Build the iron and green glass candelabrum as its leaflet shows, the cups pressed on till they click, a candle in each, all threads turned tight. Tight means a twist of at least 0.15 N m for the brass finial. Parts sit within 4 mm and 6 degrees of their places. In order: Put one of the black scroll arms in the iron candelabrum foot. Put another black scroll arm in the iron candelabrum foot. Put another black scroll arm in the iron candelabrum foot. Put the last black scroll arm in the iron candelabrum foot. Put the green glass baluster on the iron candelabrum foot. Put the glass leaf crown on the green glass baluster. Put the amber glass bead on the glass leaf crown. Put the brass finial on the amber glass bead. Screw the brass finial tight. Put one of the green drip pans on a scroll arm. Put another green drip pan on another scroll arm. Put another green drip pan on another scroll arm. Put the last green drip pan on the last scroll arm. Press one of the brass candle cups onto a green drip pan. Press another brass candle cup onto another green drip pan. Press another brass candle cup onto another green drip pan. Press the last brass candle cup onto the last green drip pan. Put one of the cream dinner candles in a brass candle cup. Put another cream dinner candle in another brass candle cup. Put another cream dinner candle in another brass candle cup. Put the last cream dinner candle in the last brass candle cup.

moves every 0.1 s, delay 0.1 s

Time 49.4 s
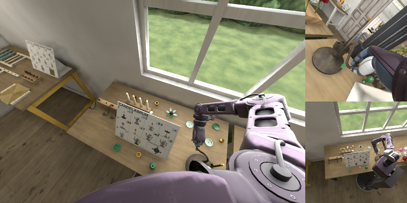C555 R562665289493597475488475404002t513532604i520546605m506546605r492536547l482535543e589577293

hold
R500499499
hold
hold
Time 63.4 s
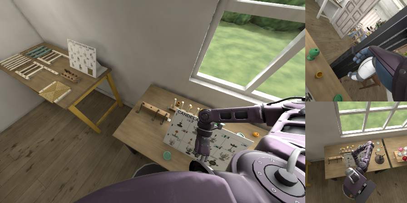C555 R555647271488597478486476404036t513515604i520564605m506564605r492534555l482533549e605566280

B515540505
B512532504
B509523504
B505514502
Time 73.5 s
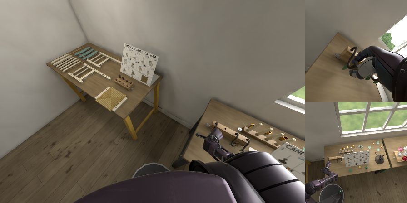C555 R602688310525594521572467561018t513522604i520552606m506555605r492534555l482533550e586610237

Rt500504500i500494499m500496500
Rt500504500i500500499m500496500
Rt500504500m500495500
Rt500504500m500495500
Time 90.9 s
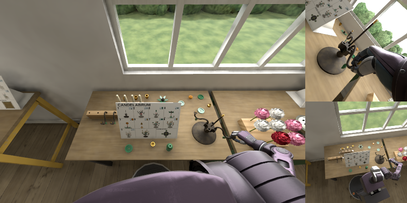C555 R621669297493596527456473585002t512532604i520547604m505546605r491536547l482535543e589606230

R499506501
R498503500
hold
hold
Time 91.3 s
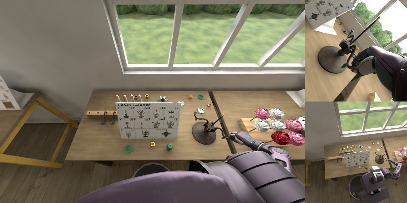C555 R621672297493596527456473585002t512532604i519547604m505546605r491536547l482535543e588607232

hold
Rt501509497i500497499m500496498
Rt500503499i500499500m500499500
Rt500499500i500501500m500501500
Rt500497500i500503500m500503500
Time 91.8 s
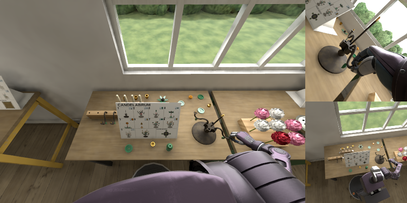C555 R621672297493596527456473585003t512531604i520548604m505546605r491536547l482535543e588607232

Rt500495500i500505500m500505500
Rt500484500i500517501m500519500r500498502l501498502
Rt501485500i500513501m500516500r500499502l500499502
Rt500490500m500511500r500498505l500499504
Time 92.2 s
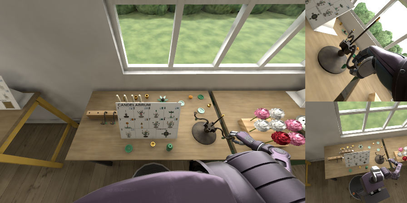C555 R621671297493596527456473585025t512521604i520559605m505558606r491535548l482534544e589607232

Rt500497500r500500504
Rr500500503
R499498501r500500502l500500501
R499492501l500500501
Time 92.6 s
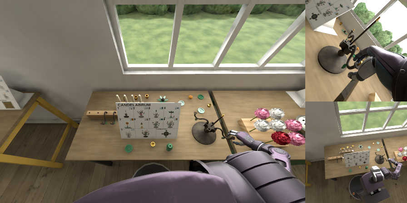C555 R621672297493596527456473585036t512515604i520563605m505564606r492535553l482534547e589607232

R499485500499500499500r500500502l500500501e505493489
R498478500l500500501e507490484
R498475500
R498478500r500499501l501500501
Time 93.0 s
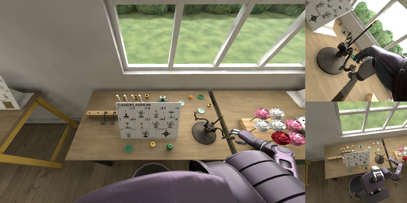C555 R621666297494596526455474586036t512515604i520563605m505564606r492534555l481534549e590604228

R499485500
R499492501
Rl500499501
hold
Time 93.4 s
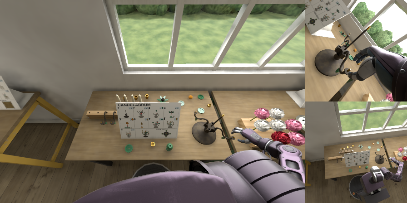C555 R621660297494596526455474586036t512515604i520563605m505564606r492533555l482534549e591602225

hold
R498491500
R498483500
R499481500
R499484501
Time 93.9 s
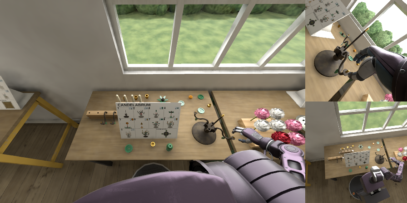C555 R621657297494596526455474586036t512515604i520563605m505564606r492533556l482533550e591601223

R499491501
hold
hold
hold
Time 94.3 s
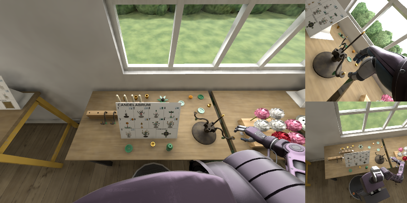C555 R621653297493596526455474586036t512515604i520563605m505564606r492533556l482533550e592599221

hold
B500502500
B500509500
B500519500
B499529500
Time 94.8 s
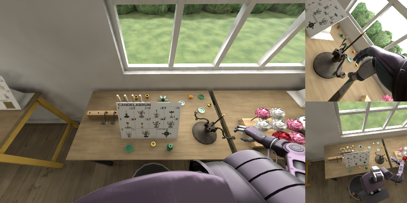C555 R620654297493596526455474586036t512515604i520563605m505564606r492533556l482533550e592599221

B499539500
B499547500
B499555500
B498561499
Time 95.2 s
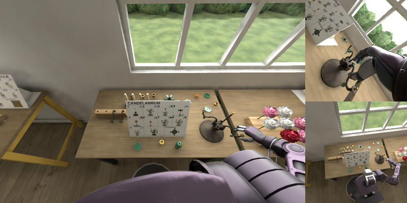C555 R620653297493596526455474586036t512515604i520563605m505564606r492533556l482533550e594599221

B498565499
B498569500
B499571500
B499570500
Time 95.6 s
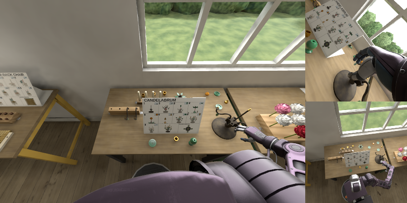C555 R620653297493596526455474586036t512515604i520563605m505564606r492533556l482533550e595599222

B498569499
B498568500
B499563500
R499499500 B499557500
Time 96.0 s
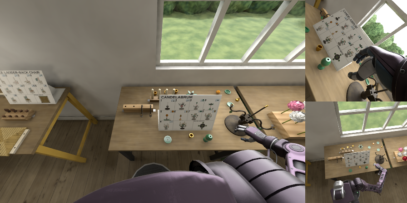C555 R621653297493596526455474586036t512515604i520563605m505564606r492533556l482533550e596599222

B499549499
B499542500
B499533500
B499523500
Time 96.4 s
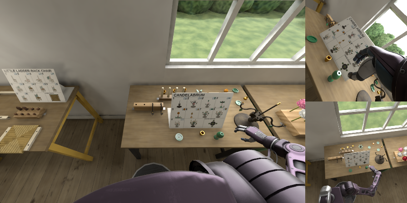C555 R622653297494596526455474586036t512515604i520563605m505564606r492533556l482533550e595599222

B500513500
hold
hold
hold
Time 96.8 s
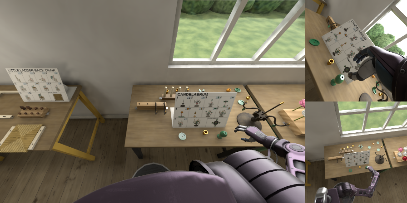C555 R622653297494596526455474586036t512515604i520563605m505564606r492533556l482533550e593599222

hold
hold
R490491503500501500500
R484484508500502500500
